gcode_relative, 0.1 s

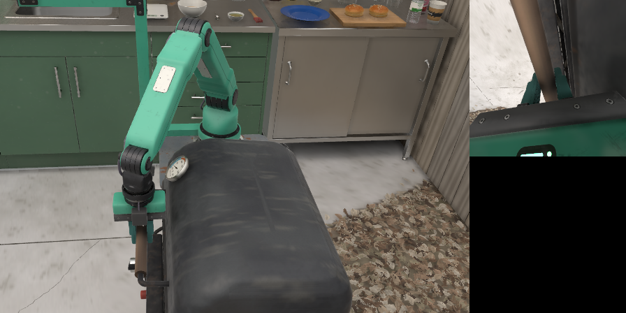R 460 -236 908, 0 0 -100, 0 100 0, 25. Camera 1257 -181 1688, -81 15 -57, 14 99 6

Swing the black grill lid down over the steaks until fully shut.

G91 G1 X0.1 Y-1.0 Z-5.9 A0.0 B0.0 C0.0 S0.1
